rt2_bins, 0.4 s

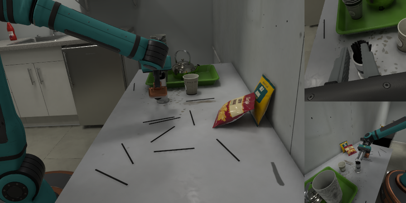R 403 495 149, -36 80 -48, 91 41 0, 20. Camera 857 -414 431, -44 81 -38, 89 44 -11

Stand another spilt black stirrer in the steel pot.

0 121 133 132 116 121 128 189
